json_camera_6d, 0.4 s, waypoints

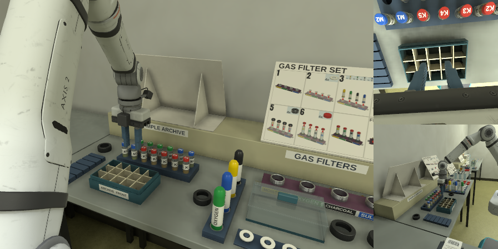R -173 62 776, -3 93 37, 91 18 -36, 32. Camera 486, 3 -93 -37
{"arm": {"position": [-0.173, 0.062, 0.776], "rotation": [0.403, -0.330, 0.853, 0.914, 0.181, -0.362], "gripper": 0.032}}

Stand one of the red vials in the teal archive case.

{"arm": {"position": [-0.007, 0.072, 0.801], "rotation": [0.404, -0.332, 0.853, 0.914, 0.178, -0.364], "gripper": 0.032}}
